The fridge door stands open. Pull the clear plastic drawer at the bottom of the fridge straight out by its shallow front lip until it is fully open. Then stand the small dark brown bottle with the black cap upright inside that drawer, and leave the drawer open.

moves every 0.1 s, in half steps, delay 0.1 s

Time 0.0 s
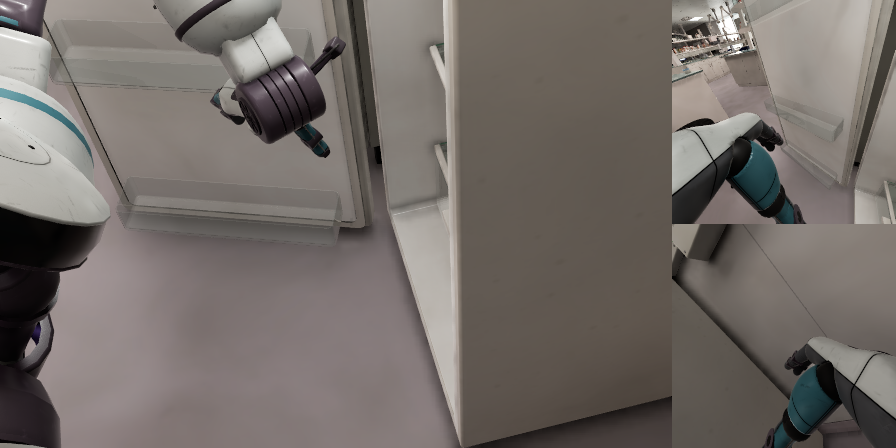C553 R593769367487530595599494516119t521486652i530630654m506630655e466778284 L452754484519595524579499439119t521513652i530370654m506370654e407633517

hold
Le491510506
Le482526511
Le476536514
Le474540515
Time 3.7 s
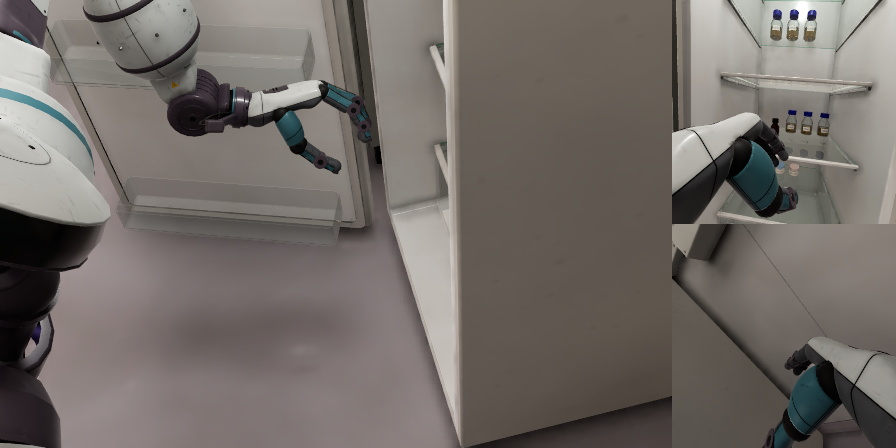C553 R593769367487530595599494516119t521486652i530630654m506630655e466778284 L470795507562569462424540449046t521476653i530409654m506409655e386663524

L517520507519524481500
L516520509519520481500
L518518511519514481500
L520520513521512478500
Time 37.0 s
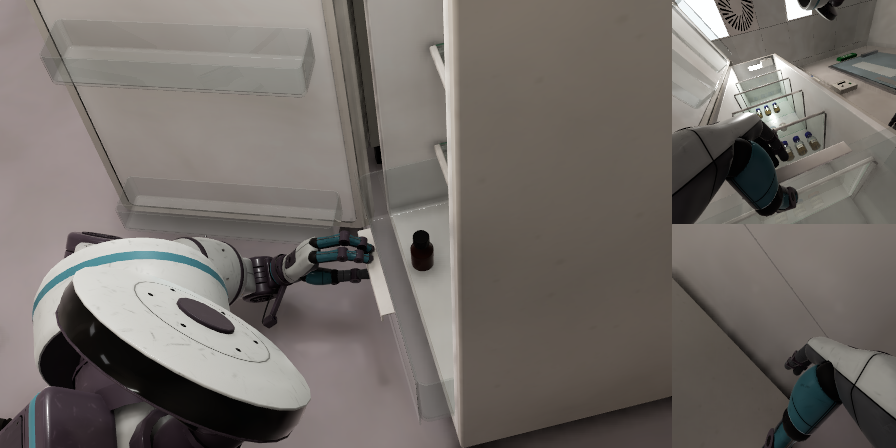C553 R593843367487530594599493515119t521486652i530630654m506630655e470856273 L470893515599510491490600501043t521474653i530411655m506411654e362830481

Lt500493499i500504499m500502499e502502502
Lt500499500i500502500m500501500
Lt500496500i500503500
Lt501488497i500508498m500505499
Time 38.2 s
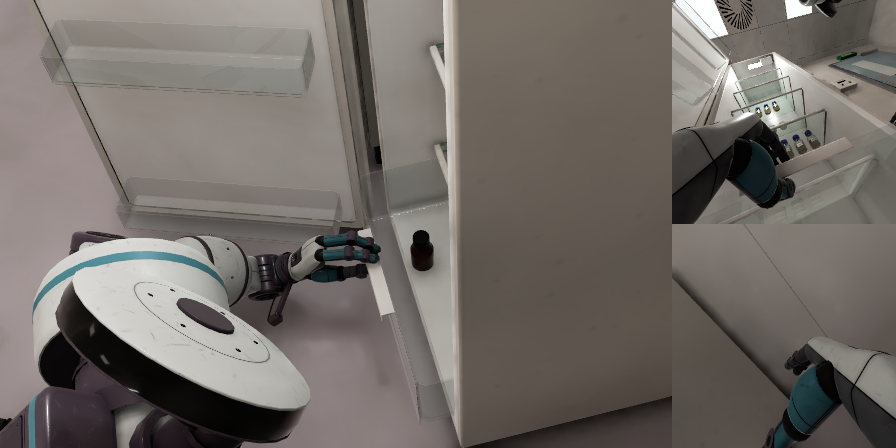C553 R593843367487530595599493515119t521486652i530630654m506630655e470856273 L472893516599510491490600501024t522461653i530415654m506417655e363830481

Lt499497500
Lt499496500
Lt500499500i500501500m500501500
Lt501487496i500509498m500505499
Lt502476491i500516496m500509497
Lt503470487i500519494m501511496
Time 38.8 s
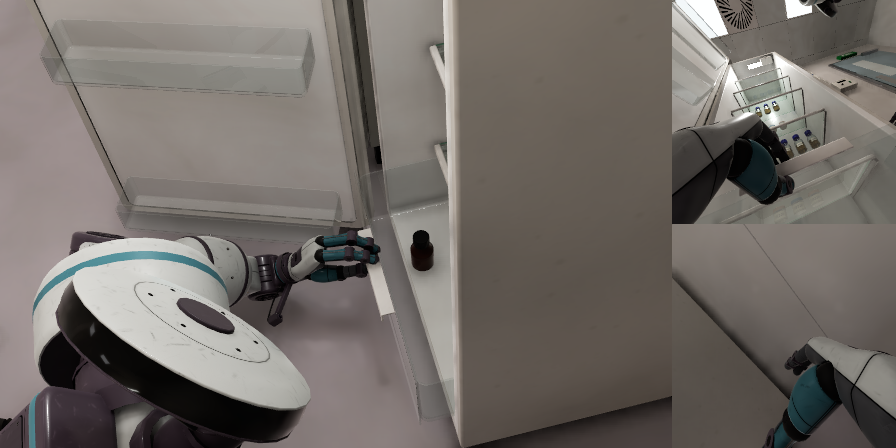C553 R593843367487530595599493515119t521486652i530630654m506630655e470856273 L472894516599510491490599501018t522457653i530419654m506418654e363830481

Lt502478491i500512496m501508497
Lt502480493i500511497
Lm500507498
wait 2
L494498499
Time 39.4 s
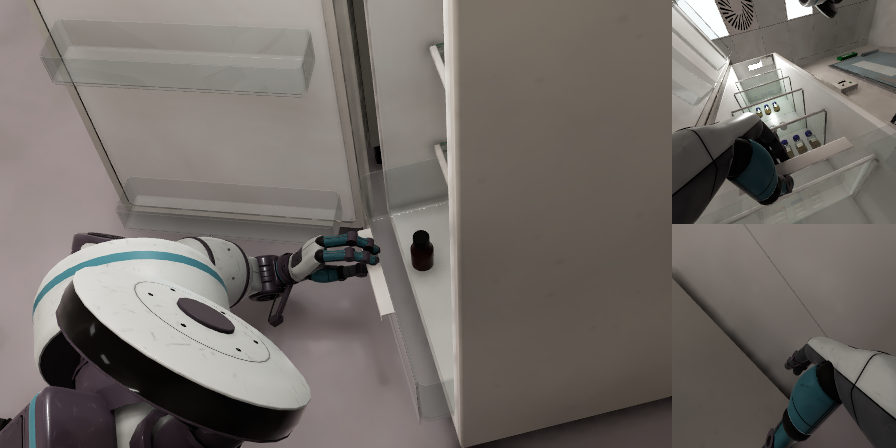C553 R593843367487530594599493515119t521486652i530630654m506630655e470856273 L472894516599509491491600501016t522456652i530420654m506419654e363831481

L487498496
L481500495t502478492i499512496
L477500494t503475490i499514495m500508497
L475500494t503472489i499516495m500509497
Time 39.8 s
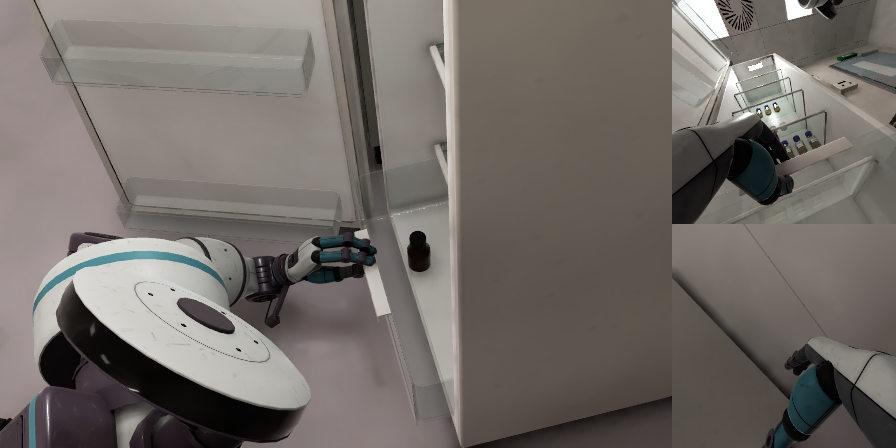C553 R593843367487530595599493515119t521486652i530630654m506630655e470856273 L470893515599509491491600501016t522456652i530420654m506419654e362830480

L477500496t504471488i500517495m500510497
L481500497
L485500496
L487500498
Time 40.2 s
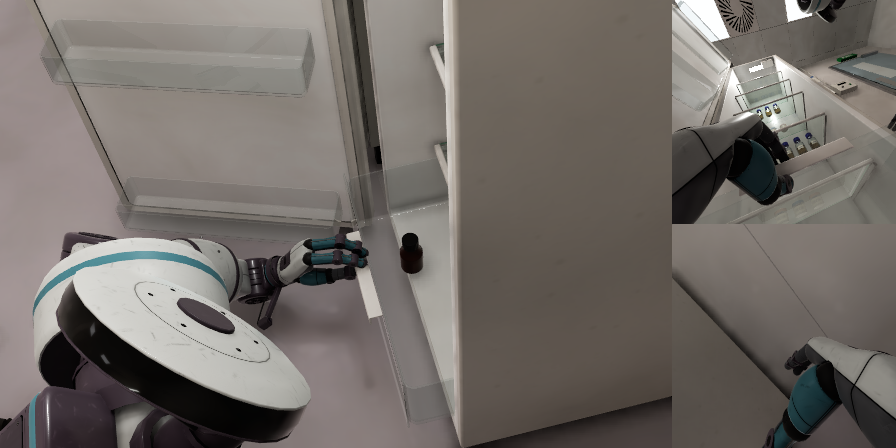C553 R593843367487530595599493515119t521486652i530630654m506630655e470856273 L466893515599509491491600501015t522456652i530421654m506420654e360829480

L489500498
L494500499500500502500
hold
hold
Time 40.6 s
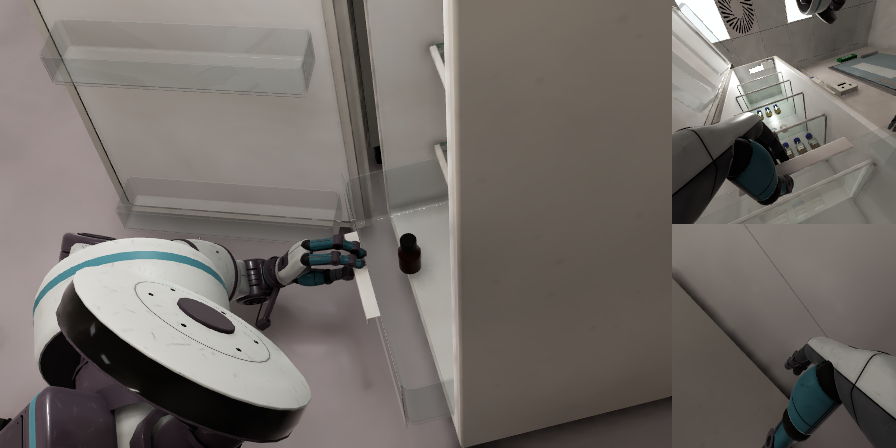C553 R593843367487530594599493515119t521486652i530630654m506630655e470856273 L465893514599508491492600501015t522456652i530421654m506420654e359829480

L500500500500500500500
hold
hold
hold
Lt502482494i500510497m500506498
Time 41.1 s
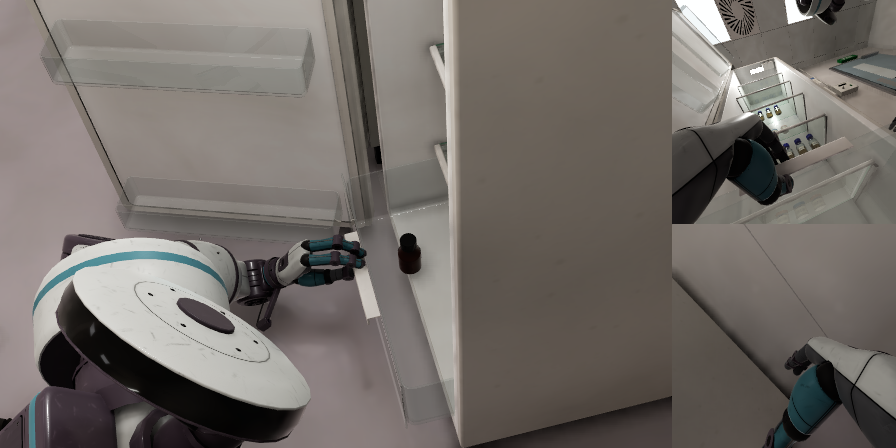C553 R593843367487530594599493515119t521486652i530630654m506630655e470856273 L465893514599508492492600501015t522456652i530421654m506420654e360830479

Lt500497499i500502499m500501499
Lt500501500i500499500m500499500
hold
Lt500501500i500499500m500499500
Li500499500m500499500
Lt500503500i500496500m500496500
Lt500510500i500494500m500494500
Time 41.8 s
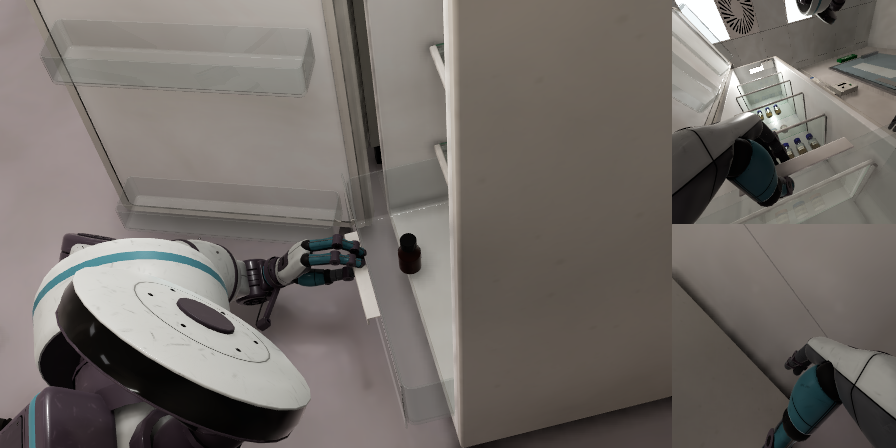C553 R593843367487530595599493515119t521486652i530630654m506630655e470856273 L465893514599508491492600501020t522459653i530419654m506418654e359829480

Lt500512500
Lt500509500i500498500m500499500
L494500499i500498500m500499500
L481500495500500502500t500505500i500495500m500496500
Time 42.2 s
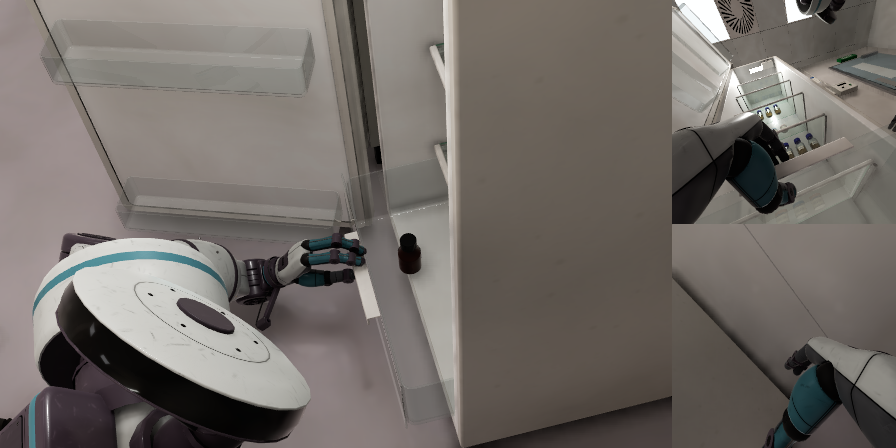C553 R593843367487530595599493515119t521486652i530630654m506630655e470856273 L465893514599508491492600501036t521469653i530413654m505413654e359829480

L466500492t500507500i500492500m500492500
L454500492i500494500m500495500
L448500491i500498500
L443500487
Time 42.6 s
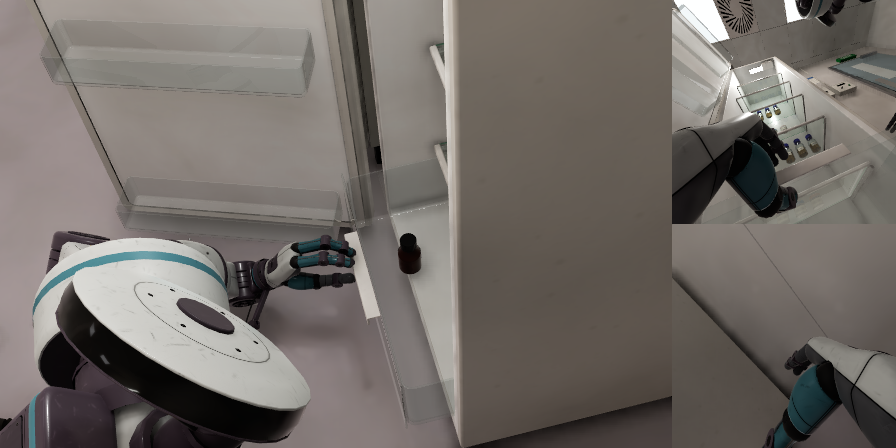C553 R593843367487530595599493515119t521486652i530630654m506630655e469856273 L459893513599510491491600501049t521475653i530406654m505407654e355827479

L443500487
L452502490
L464502494
L483500497
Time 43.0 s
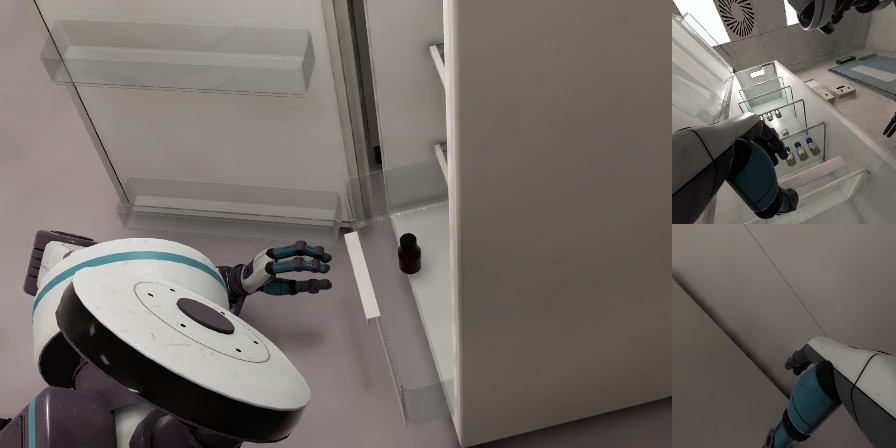C553 R593843367487530595599493515119t521486652i530630654m506630655e469856273 L447893511599510492490600501050t521477653i530406654m505407654e348824477

hold
hold
hold
L500500500
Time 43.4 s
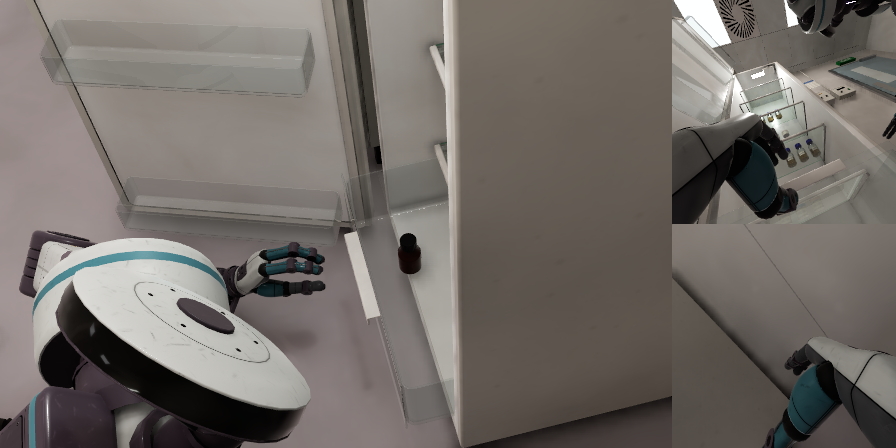C553 R593843367487530595599493515119t521486652i530630654m506630655e470856273 L445893510599509491491600501050t521477653i530406654m505407654e348824477

hold
hold
hold
hold
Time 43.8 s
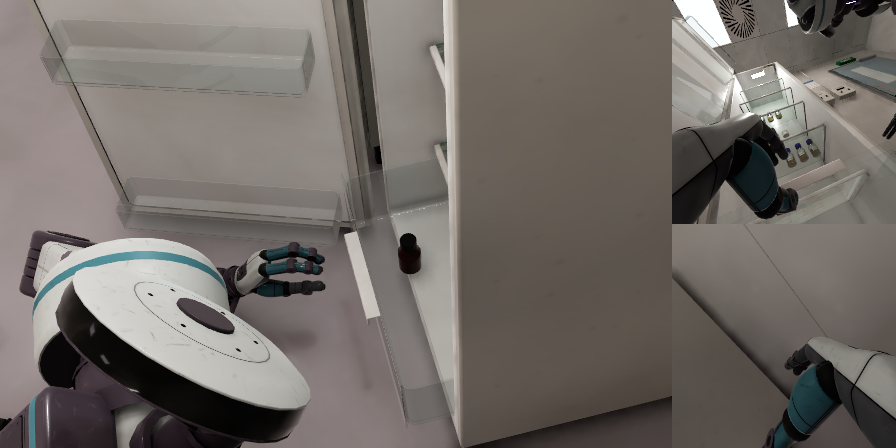C553 R593843367487530595599493515119t521486652i530630654m506630655e470856273 L445893510599509491491600501050t521477653i530406654m505407654e348824477

hold
hold
hold
hold
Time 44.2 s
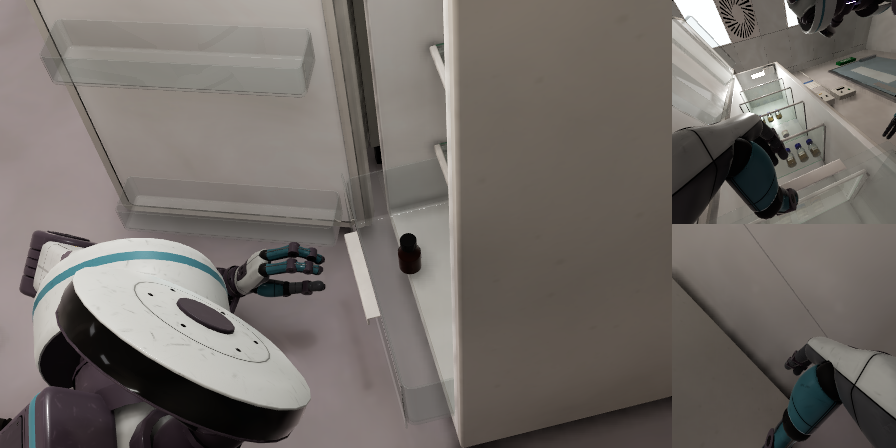C553 R593843367487530595599493515119t521486652i530630654m506630655e470856273 L445893510599509491491600501050t521477653i530406654m505407654e348824477

done
